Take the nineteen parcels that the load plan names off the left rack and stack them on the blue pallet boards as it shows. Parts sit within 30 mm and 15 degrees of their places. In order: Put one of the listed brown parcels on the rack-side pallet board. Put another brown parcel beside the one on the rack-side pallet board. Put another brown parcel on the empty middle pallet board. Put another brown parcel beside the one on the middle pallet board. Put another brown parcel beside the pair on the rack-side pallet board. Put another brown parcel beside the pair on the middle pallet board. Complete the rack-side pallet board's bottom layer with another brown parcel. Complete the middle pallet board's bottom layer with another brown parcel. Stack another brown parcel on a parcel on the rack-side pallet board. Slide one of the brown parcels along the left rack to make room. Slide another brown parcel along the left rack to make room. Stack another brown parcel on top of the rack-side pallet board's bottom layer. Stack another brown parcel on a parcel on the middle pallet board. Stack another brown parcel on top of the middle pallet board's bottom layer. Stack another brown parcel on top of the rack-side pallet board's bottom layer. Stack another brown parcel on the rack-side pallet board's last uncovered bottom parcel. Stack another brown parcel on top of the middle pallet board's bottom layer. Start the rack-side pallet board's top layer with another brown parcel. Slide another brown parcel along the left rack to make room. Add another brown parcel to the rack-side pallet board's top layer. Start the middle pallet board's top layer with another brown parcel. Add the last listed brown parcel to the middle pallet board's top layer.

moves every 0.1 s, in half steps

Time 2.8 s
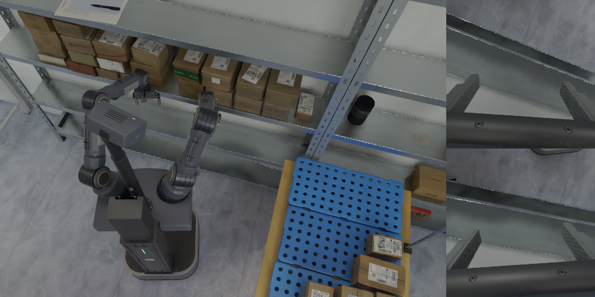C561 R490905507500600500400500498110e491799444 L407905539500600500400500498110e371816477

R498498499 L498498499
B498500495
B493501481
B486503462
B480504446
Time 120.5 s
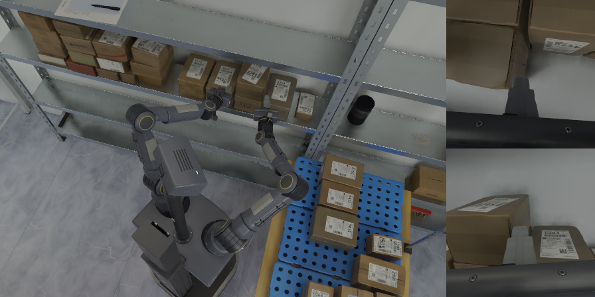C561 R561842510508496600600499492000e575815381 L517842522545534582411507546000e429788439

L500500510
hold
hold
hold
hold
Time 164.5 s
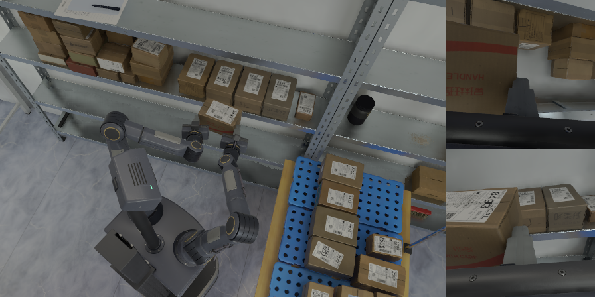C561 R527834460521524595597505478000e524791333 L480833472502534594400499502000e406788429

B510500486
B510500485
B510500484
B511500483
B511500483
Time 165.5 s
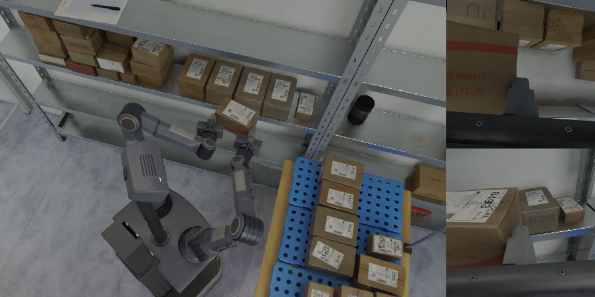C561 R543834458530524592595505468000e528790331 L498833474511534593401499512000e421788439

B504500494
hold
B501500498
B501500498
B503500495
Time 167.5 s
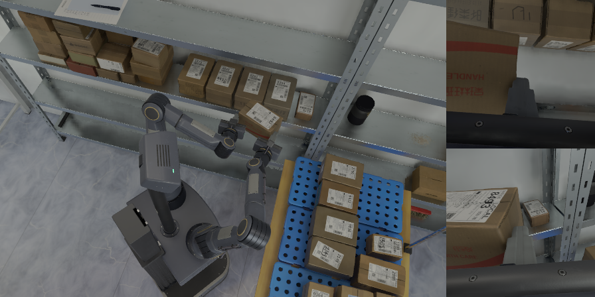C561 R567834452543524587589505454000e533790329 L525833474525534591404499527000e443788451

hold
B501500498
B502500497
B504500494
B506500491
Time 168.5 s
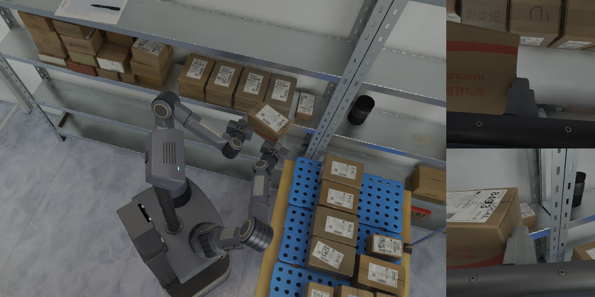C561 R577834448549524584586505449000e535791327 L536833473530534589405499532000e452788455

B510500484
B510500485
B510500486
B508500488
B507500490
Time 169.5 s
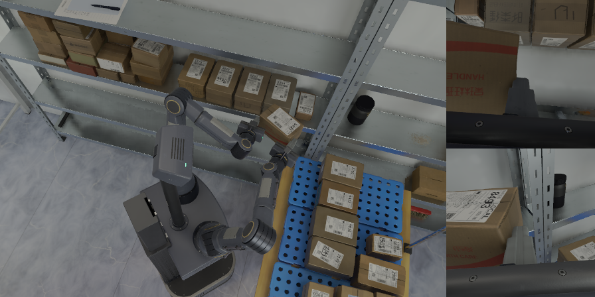C561 R587834444554524580582505443000e537790326 L548833471536534587408499539000e463788459

hold
hold
R488508507502500501500 L523512494499512497500
R498526503502508501500 L539528500499520497500
R509546501501518498500 L560548507498530499500
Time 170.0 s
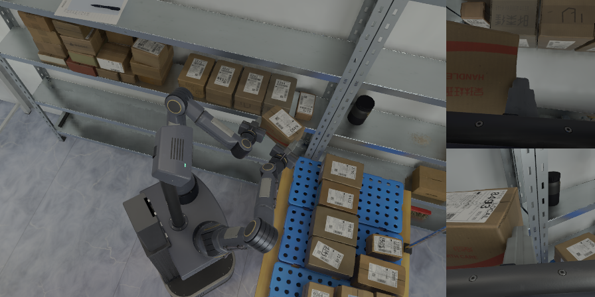C561 R589838443559524577578505438000e539791327 L552837473542534584411499545000e464788459

R517560500501524498500 L574560512498536499500
R520566499501526498500 L581566512499540497500
R520568499501528498500 L584568509499540497500
R519566501501528498500 L583568506498540499500
R519568501502530501500 L585570503498542499500
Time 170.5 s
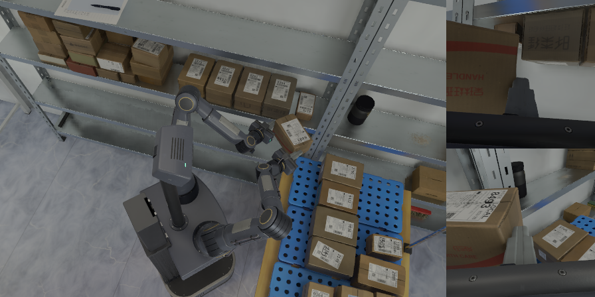C561 R598854440577524559560504420000e553798339 L570853479562534570425499566000e472793465

R521568502503530499500 L585568500498542499500
R519568504503528499500 L584568497498542499500
R519568504501528498500 L585568496499540497500e551552549
R518566505501530498500 L585570493498540499500e550562554
R519566508501530498500 L583570492498542499500
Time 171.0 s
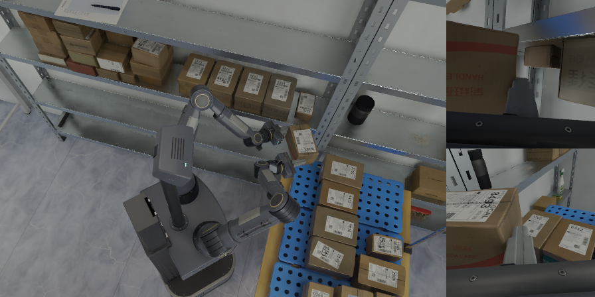C561 R606874438592524530530504405000e564809357 L592873483582535546451499587000e485804476

R519566511503530499500 L583568489498542499500
R520566509503530499500 L582568486498542499500
R519566511503530499500 L580568482498540499500
R519568511501530498500 L581570480498540499500
R517568514501526498500 L574570480498538499500
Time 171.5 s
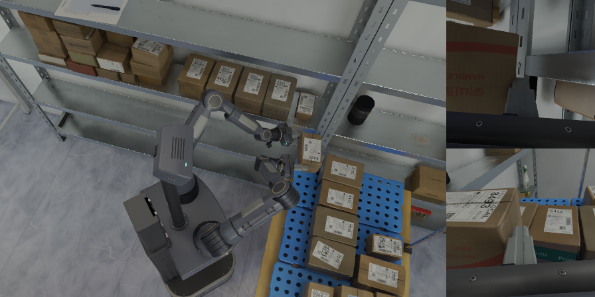C561 R613892437597525501500504400000e569826376 L613892485592534520480498598000e496824488

R516578516501520498500 L557582481497530501500
R512590518504510498500 L536592483497520501500
R509600518 L520604482497514501500e519624532
R508606520 L513610485e510628528
R507602525501496498500 L510606490e509618516
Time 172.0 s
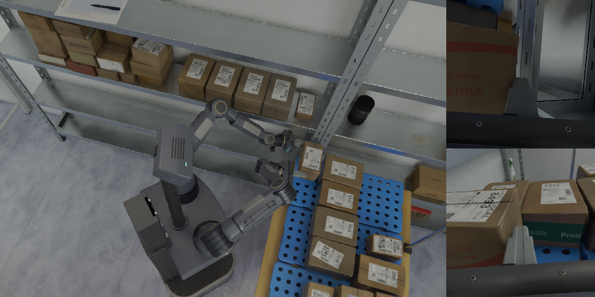C561 R617918439597524493491505400000e571846388 L621917487593535510490499599000e501853497

R510594528 L509596494
R509568533 L509572497
R506546533 L508550498
R502526526 L506530492
R499516516 L501522481
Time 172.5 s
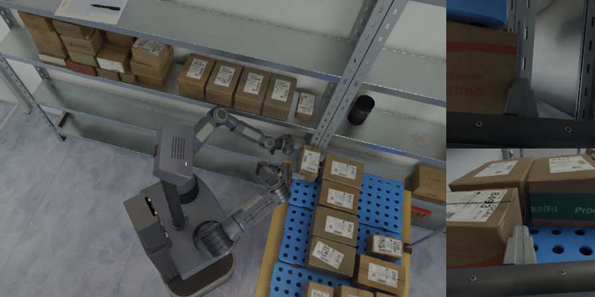C561 R619932444597524493491504400000e570861394 L624932491593535510490498599000e502871498

R499510512 L499514477
R499506512 L500510476
R498506511 L500508476
hold
hold
R498502503 L499502484
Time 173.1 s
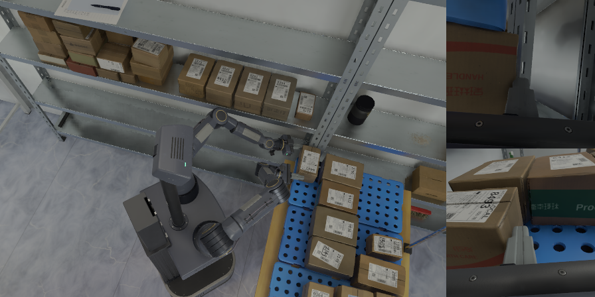C561 R619934444597523493491505400000e569864395 L624934492593534510490499599000e502875497

R497500498 L499502494
R494500491 L499500504
R488498489 L498498511
R466490496 L485490514
R442482506 L469482513
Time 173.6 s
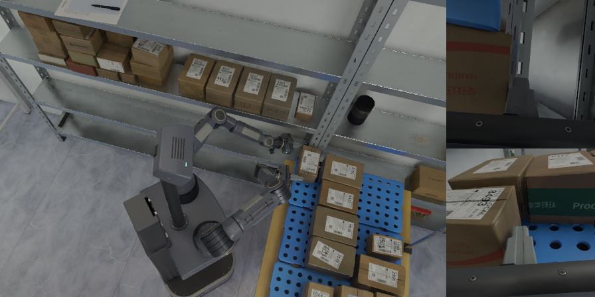C561 R617934443597524494493505400000e569862394 L624934493593535508492500600000e500875499

R426476512 L457478509
R429474512500496500500 L452472506501498498500
R439458511500484500500 L442458499501494498500
R449442507501474498500 L431444494500490500500
R456432504501470498500 L425436490500490500500
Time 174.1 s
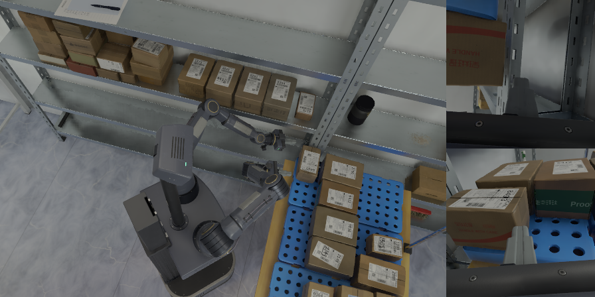C561 R599925446597524505503505400000e567853396 L609925495593534511488500599000e490862505

R456432504500468500500 L420434489500488500500
R455434506498468499500 L422436490500488500500e456420504
R457436507498470499500 L427438489502490501500e456428501
R472460502500480500500 L454460493502494501500e471458500
R490484500 Le491484499
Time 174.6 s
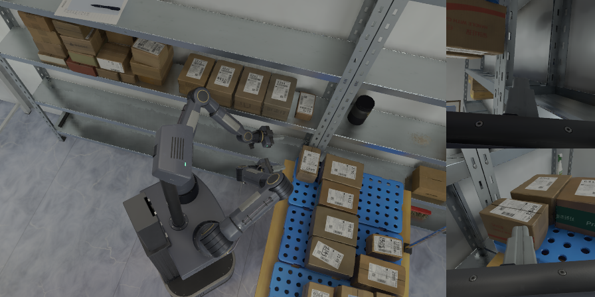C561 R589909448593523529529505404000e567837390 L591910493592535520479499598000e479843506

R501500498 L499498497
L502498497501500498500
hold
hold
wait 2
L499496497
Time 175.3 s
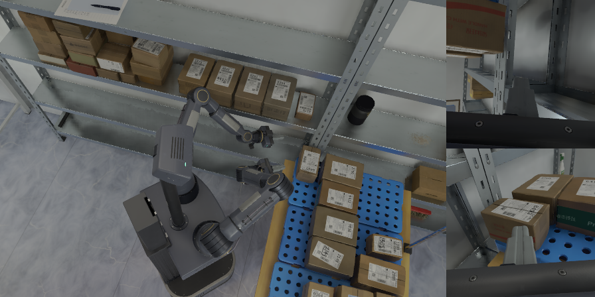C561 R589909448593524530529505405000e567837390 L591910493592534520479499598000e479843506

L501496496
hold
hold
hold
R497478491501496498500 L490478490500498500500
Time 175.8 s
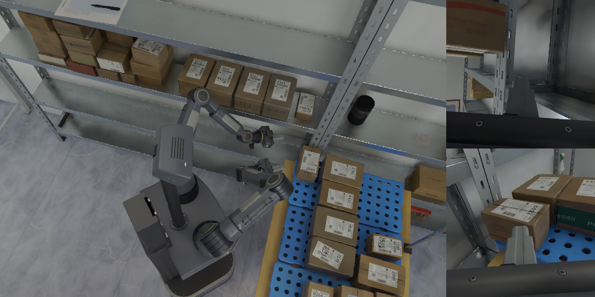C561 R589909448593523530529505405000e567837390 L591910493592534520479499598000e480843506

R494452484502492497500 L478454480498496499500
R491422477503486495500 L464424468497494501500
R490404472502484494500 L456408462497492501500
R488394468502482494500 L451396459497492501500
R488394468502480494500 L452398457497492501500e459400447
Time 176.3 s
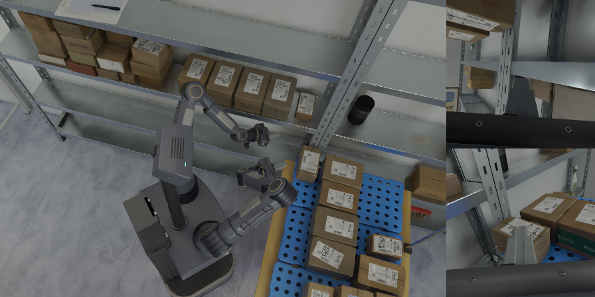C561 R587888442589519542542505410000e566821377 L581889485590535525473501596000e474823498

R488392468503480495500 L451398459497490501500
R488394468503482495500 L452400457497490501500
R487394469502482494500 L451398459498492499500
R487394469502480494500 L451396459498492499500
R488392468502480494500 L451396459496492499500
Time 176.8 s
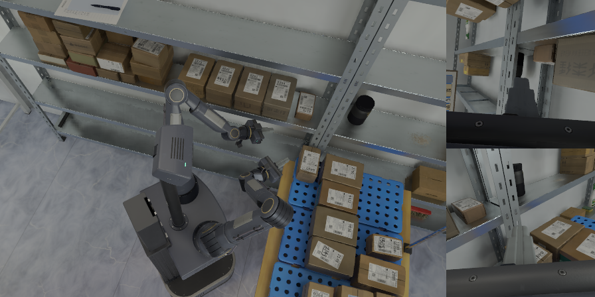C561 R584860434581514558558504418000e555800350 L569863474588535531466504594000e459798478

R488394468503480495500 L452398457496492499500
R487392469503480495500 L451396459497490501500
R485394468502480494500 L449398461497490501500
R485394468502482494500 L450400463497490501500
R486396471503482495500 L451402462496492499500e416496406
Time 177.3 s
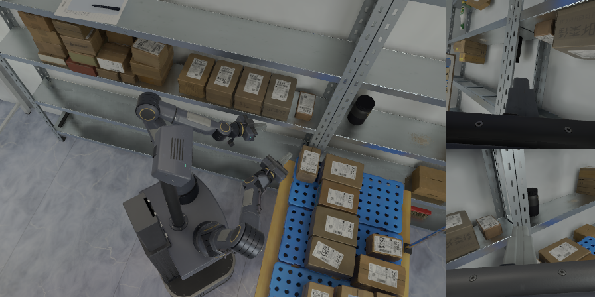C561 R581833426570509571571502429000e528788322 L556837464585536537458506591000e435786451

R489414478502484497500 L459420467497494501500
R492438483502488497500 L471442475497494501500
R495466489501494498500 L485470487
hold
hold
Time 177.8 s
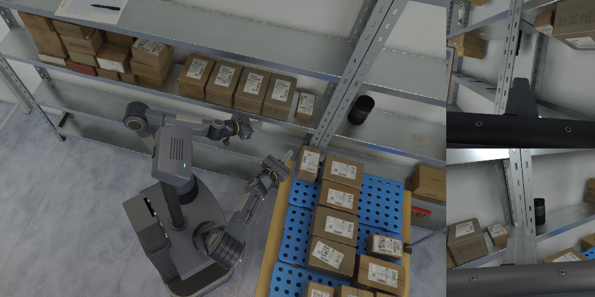C561 R579822423565507575575502434000e511787314 L551827460584537539455507589000e425787440

hold
hold
hold
R497500501 L497500501
hold
L497500501
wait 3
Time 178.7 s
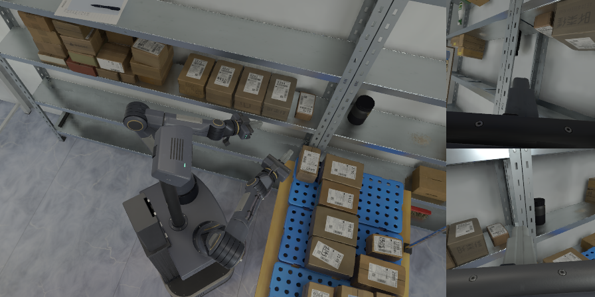C561 R579822423565507575576502434000e511787314 L551827460584537539455508589000e425787440

B499502502
B497508507
B494516515
B490526524
B486534532
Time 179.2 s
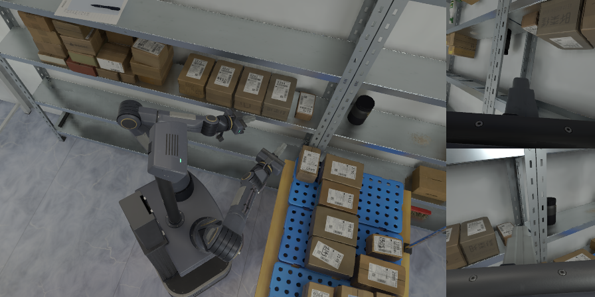C561 R571822434561507579579502438000e509787320 L540827469582537544451507587000e418787442

B482542539
B479548545
R498500499 B476555552
B474560557
B472564560
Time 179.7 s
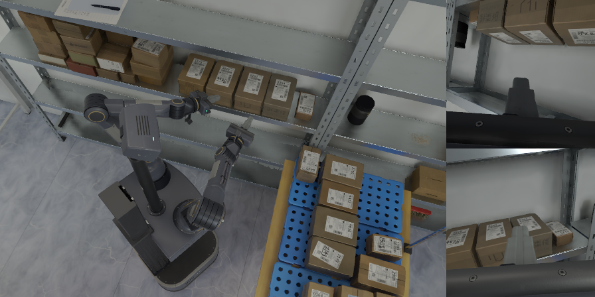C561 R539823464548507587587502451000e495787343 L504827495574537556438507578000e385787449

B472565562
B471566563
B470568565
B471565561
B472562559
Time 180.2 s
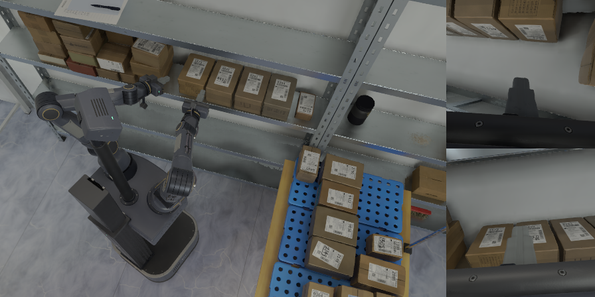C561 R481822502526507596597502474000e471787371 L439827523559537572421508561000e340787450

B473560557
B476556554
B479550548
B482543541
B485536534
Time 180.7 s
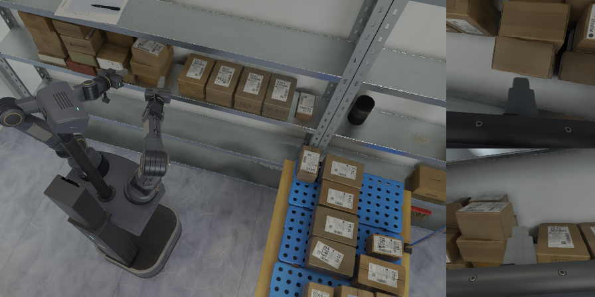C561 R436822519509507599600502491000e447787389 L391827532545537581412508546000e304787442

B488528526
B492520518
B496510510
hold
hold
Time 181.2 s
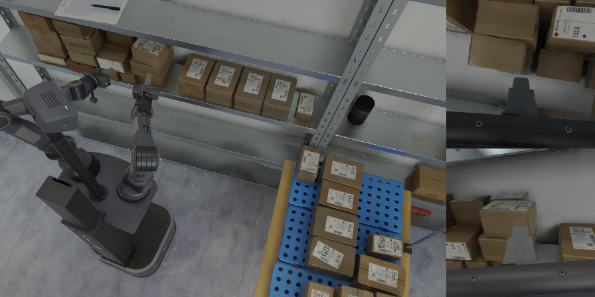C561 R424822522504507600600502496000e439787394 L379827533542537583410508542000e293787439

hold
hold
R499500502 L498500503
R505510518494502501500 L504506522500502500500
R512522540489504502500 L509516547501504498500
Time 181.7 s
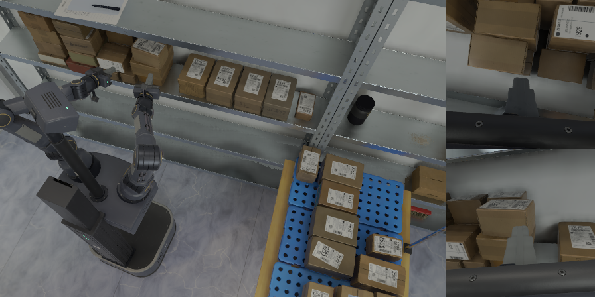C561 R425824524505509599600502495000e440787396 L380828536542537583410507543000e294787441

R518536566484508506500 L515528581503508499500
R524548585478510507500 L519536603503510499500
R525556595475510507500 L523542615504512498500
R523554591477510506500 L521540611504510498500
R519544571479508505500 L517530589504508498500
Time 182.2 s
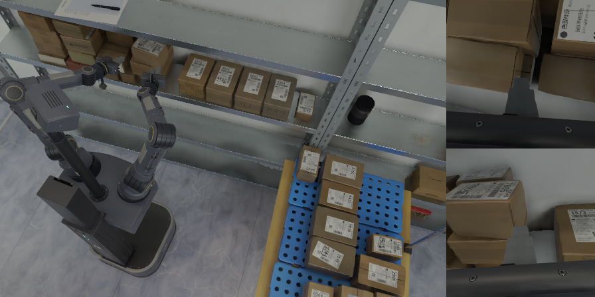C561 R431837546512528595599506486000e451790421 L385838563550535580414507550000e296789470

R513530548485506504500 L510518563503506499500
R507514522 L506508531503504499500
L502500508
R502498497
hold
